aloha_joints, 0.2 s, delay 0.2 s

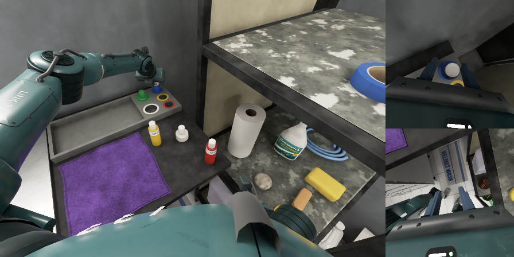R joints -7 18 -42 138 15 -95 8, 250 -31 919, 21 38 -90, 70 -70 -13, 42. L joints 84 27 -115 37 92 -35 27, 735 361 964, 58 10 -81, 16 -99 -1, 56. Torso joints 497. Base. Head 15 48. Camera 105 20 1423, 65 17 -74, 26 -97 0
[1.461, 0.480, -2.004, 0.645, 1.609, -0.618, 0.474, 0.51, -0.113, 0.320, -0.739, 2.404, 0.263, -1.657, 0.143, 0.38, 0.497, 0.000, 0.000, 0.000, 0.260, 0.838]

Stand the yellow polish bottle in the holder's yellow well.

[1.665, 0.645, -2.075, 1.038, 1.445, -0.723, 0.738, 0.51, -0.113, 0.320, -0.739, 2.405, 0.263, -1.657, 0.143, 0.38, 0.497, 0.000, 0.000, 0.000, 0.260, 0.838]
